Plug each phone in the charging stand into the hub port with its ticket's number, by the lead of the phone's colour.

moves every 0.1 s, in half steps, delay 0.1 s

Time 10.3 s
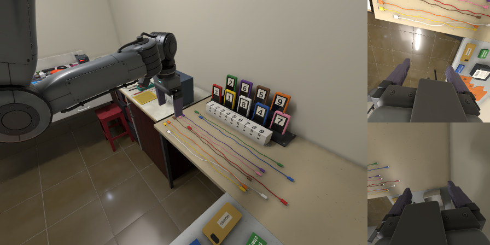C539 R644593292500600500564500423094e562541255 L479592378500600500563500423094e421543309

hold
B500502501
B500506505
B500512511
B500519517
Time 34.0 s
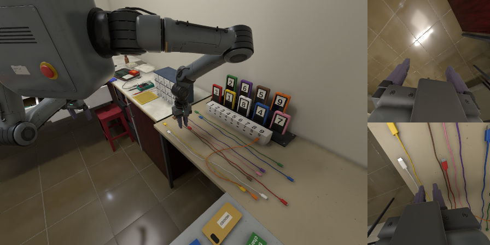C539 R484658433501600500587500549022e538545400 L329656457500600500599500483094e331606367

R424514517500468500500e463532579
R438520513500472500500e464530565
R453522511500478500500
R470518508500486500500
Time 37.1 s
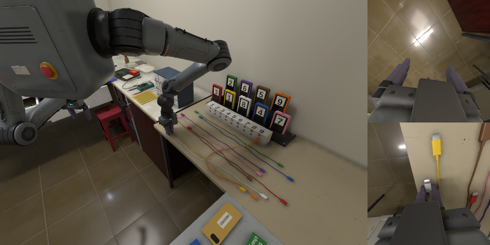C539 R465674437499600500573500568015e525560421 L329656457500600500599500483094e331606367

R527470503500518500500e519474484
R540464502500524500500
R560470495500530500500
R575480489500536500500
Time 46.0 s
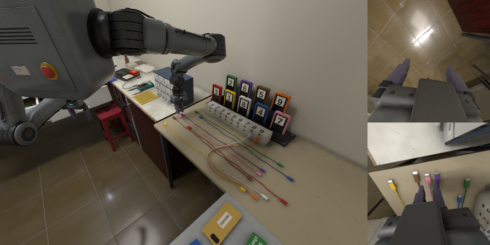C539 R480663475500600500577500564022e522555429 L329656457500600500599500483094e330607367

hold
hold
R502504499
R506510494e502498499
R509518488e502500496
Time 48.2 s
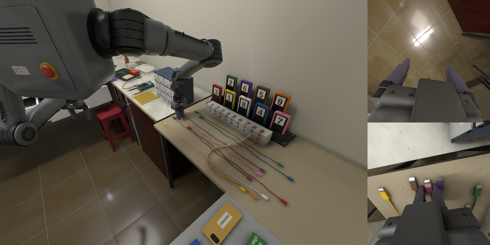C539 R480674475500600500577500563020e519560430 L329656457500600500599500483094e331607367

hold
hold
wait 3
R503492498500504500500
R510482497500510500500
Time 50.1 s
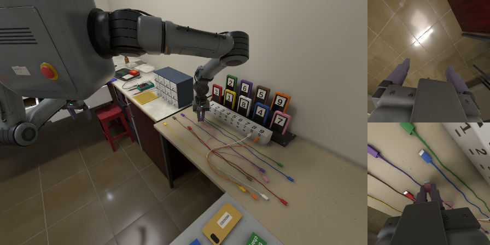C539 R515666454500600500600500499015e536549402 L329656457500600500599500483094e331607367

R571500454500536500500
R572500456500536500500
R570500457500536500500
R570500457500536500500
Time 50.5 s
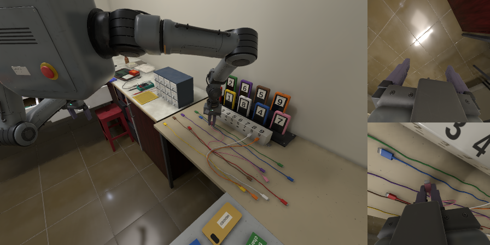C539 R530666443500600500596500472015e539546391 L329656457500600500599500483094e331607367

R571500454500536500500
R570500457500534500500
R570502457500534500500
R568502458500536500500
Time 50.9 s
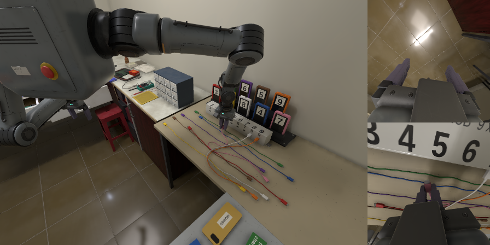C539 R545666434500600500585500447015e540542384 L329656457500600500599500483094e331607367

R565502460500532500500
R557502467500528500500
R548504475500524500500
R537504483499518498500
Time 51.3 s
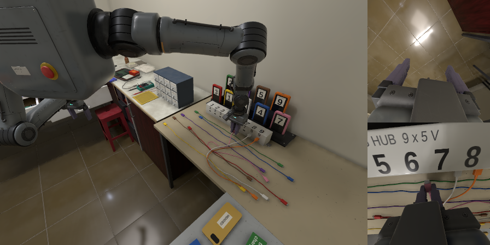C539 R559667425500600500570500429015e540541380 L329656457500600500599500483094e331607367

R524504490499512498500
R513504495500508500500
R507502496
hold
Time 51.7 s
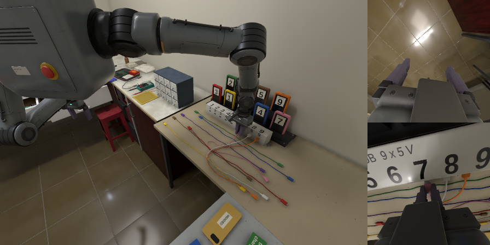C539 R564667423500600500563500423015e540541380 L329656457500600500599500483094e331607367

hold
hold
R505500509
R511500515501500502500
R513500514
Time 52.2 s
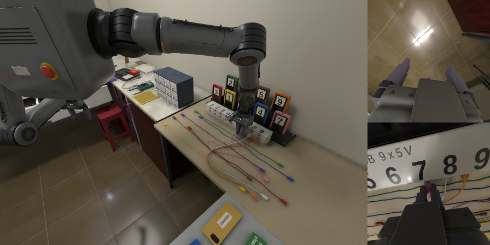C539 R564667423500600500564500423015e540541380 L329656457500600500599500483094e331607367

R511500510
R511498510501500497500
R513496514502500496500
R519492521507502496500
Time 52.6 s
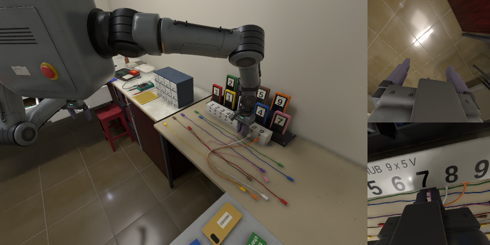C539 R566667426500600500564500423015e540543382 L329656457500600500599500483094e331607367

R524488530509502495500
R526484533509500492500
R526482533511500491500
R527480535
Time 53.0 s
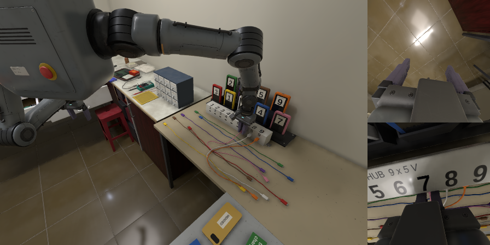C539 R568668427501600501563500422015e540543383 L328656456500600500599500483094e330607367

R525482532509502492500
R514490515503500498500
R500498500498500504500
R498500497497500502500
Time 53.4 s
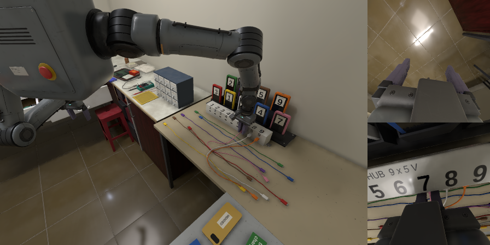C539 R568667427501600501563500423015e540543383 L328656456500600500599500483094e330607367

hold
hold
hold
R497502499499500503510
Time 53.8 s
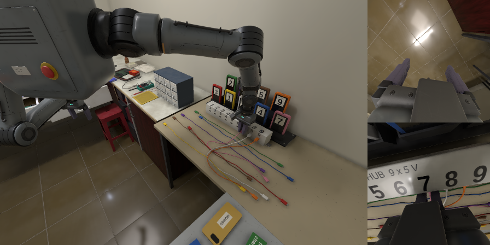C539 R568667427500600500563500423015e540543383 L329656457500600500599500483094e331607367

R499502498499500503507
hold
hold
hold
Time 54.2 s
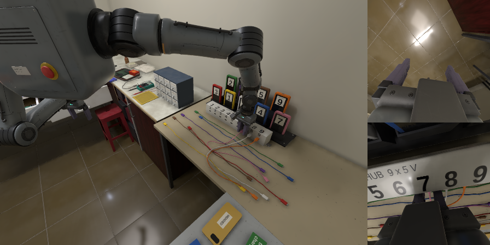C539 R568668426499600499563500423025e540544384 L329656457500600500599500483094e331607367

hold
hold
hold
R498488501
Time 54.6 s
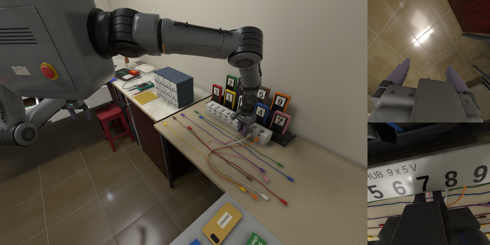C539 R568668426499600499563500423022e540544384 L329656457500600500599500483094e331607367

R496472500500498500500
R486456504502492499500
R470448513500486500500
R452464525500476500500
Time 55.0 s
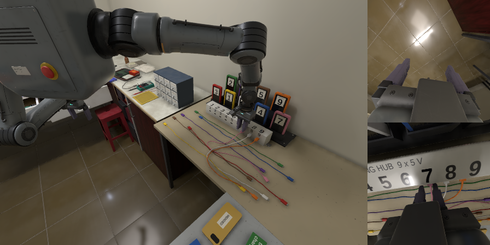C539 R565660427499600500566500425022e540540380 L329656457500600500599500483094e331607367

R437486539500466500500
R430498543500462500500
R431500545500462500500e501506530
R433502544500464500500
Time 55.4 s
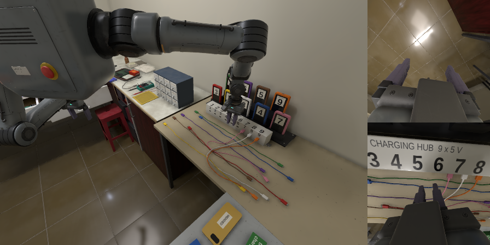C539 R552657436500600500583500444022e541539380 L329656457500600500599500483094e331607367

R431500545500464500500
R431502540500462500500
R432500542500462500500
R431500545500464500500
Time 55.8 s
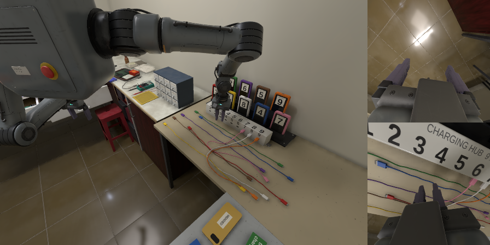C539 R537657445500600500595500470022e540541387 L329656457500600500599500483094e330607367

R433500544500464500500
R432502542500462500500
R432502542500462500500
R431500545500464500500
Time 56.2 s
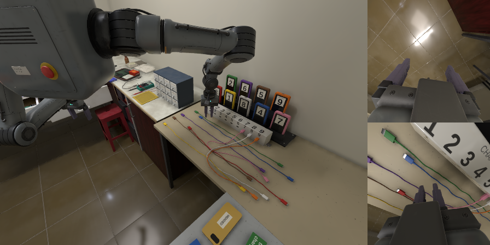C539 R522658455500600500600500498022e539545396 L329656457500600500599500483094e330607367

R433500544500464500500
R432500542500462500500e479514559
R432500542500462500500e477510560
R431502545500464500500e474510559
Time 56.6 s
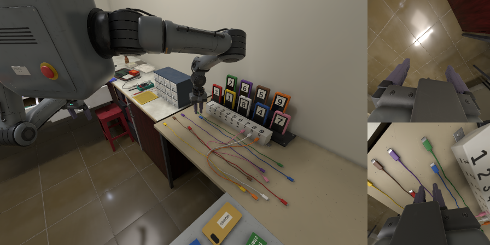C539 R507658465500600500596500527022e535548408 L329656457500600500599500483094e330607367

R434504541500464500500
R435510540500464500500
R442516536500468500500
R453520530500472500500
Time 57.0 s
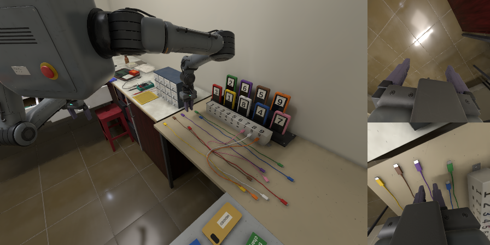C539 R493659474501600500586500552022e529551421 L329656457500600500599500483094e330606367

R463520524500478500500
R476516514500484500500
R486510508500490500500
R493504504
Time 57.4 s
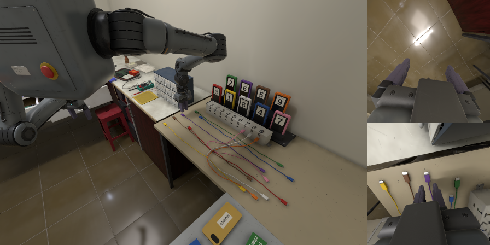C539 R486663479501600500577500564022e523555428 L329656457500600500599500483094e330607367

hold
hold
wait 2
R502506499
R500516500
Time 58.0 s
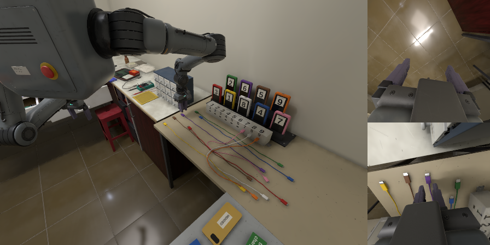C539 R485663479501600500576500565022e522555429 L329656457500600500599500483094e331607367

R500528500501500502500
R500538500501502502500
R500538500
R498530501
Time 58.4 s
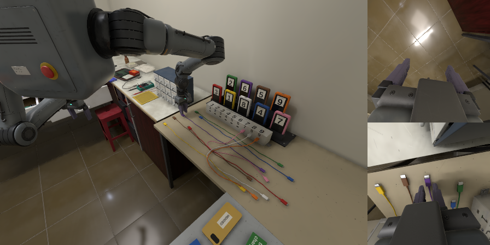C539 R486669479500600500577500564022e521558429 L329656457500600500599500483094e331607367

R500522500
R500514500
R500506500
hold
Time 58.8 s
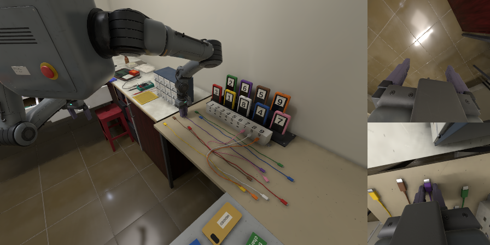C539 R486674479500600500577500564022e519561430 L329656457500600500599500483094e331607367

hold
R500500500500500500478
hold
hold
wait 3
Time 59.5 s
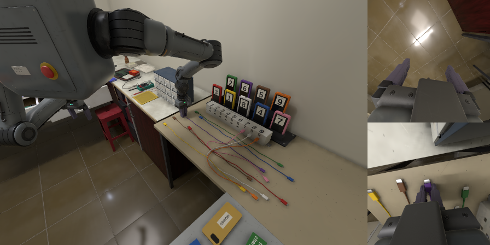C539 R486674479500600500577500564016e519561430 L329656457500600500599500483094e331607367

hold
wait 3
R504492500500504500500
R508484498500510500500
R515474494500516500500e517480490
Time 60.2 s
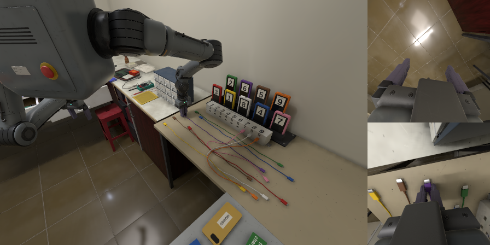C539 R486673479500600500578500562015e520561430 L329656457500600500599500483094e331607367

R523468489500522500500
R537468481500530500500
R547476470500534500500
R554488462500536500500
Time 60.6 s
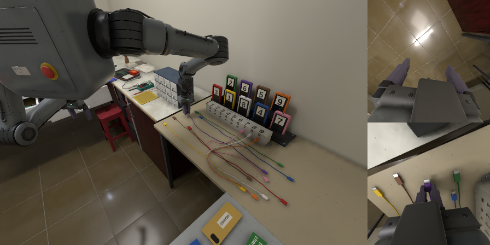C539 R492667476500600501589500546016e525557425 L329656457500600500599500483094e331607367

R557498460500536500500
R559500459500536500500
R561500458500536500500
R562500459500536500500
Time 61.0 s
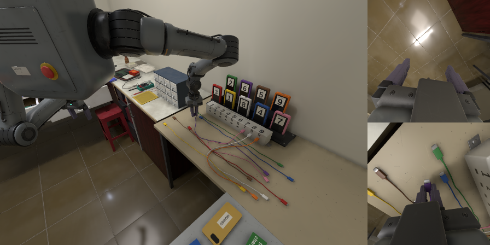C539 R505666467500600500598500520015e531554414 L329656457500600500599500483094e331607367

R559500459500536500500
R559502459500534500500
R559502459500534500500
R559500459500536500500
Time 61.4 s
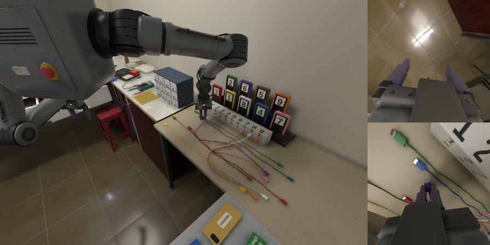C539 R518666457500600500600500493015e536551403 L329656457500600500599500483094e331607367

R559500459500536500500
R559500459500536500500
R559500459500536500500
R561500458500536500500
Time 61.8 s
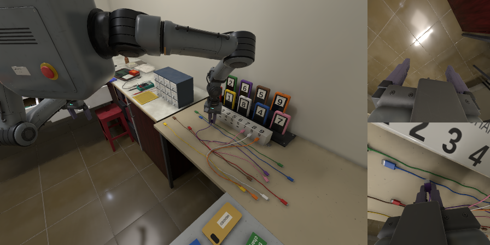C539 R531666448500600500594500466015e538548394 L329656457500600500599500483094e331607367

R561500458500536500500
R559500459500536500500
R558500461500534500500
R556502465500532500500
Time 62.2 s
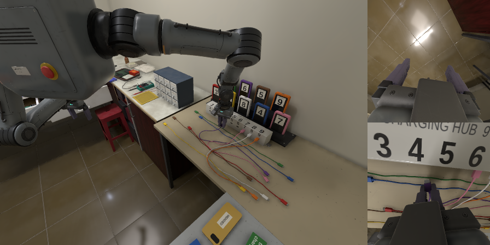C539 R544666438500600500581500441015e540545386 L329656457500600500599500483094e331607367

R550502471500528500500
R541504479500524500500
R533504485500518500500
R523504489500512500500
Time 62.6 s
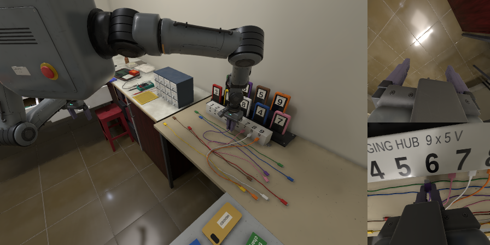C539 R554667432500600500568500426015e540543383 L329656457500600500599500483094e331607367

R514502492499508498500
R505502497
hold
R500500500
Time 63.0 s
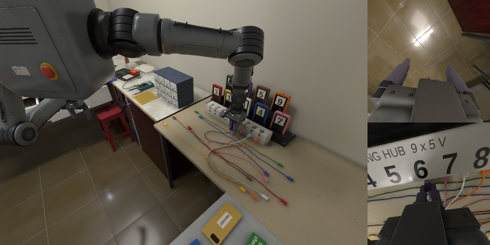C539 R557667431501600500564499423015e540543383 L329656457500600500599500483094e331607367

hold
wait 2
R504500507501500502500
R510500513e499498514
R513500514501500502500e499500514
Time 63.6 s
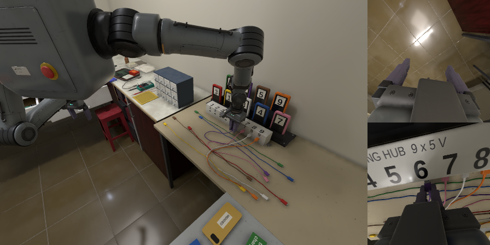C539 R557667431500600500564500423015e540544383 L329656457500600500599500483094e331607367

R512500512
R510500508502500499500
R513496514504502495500
R519490521506502494500
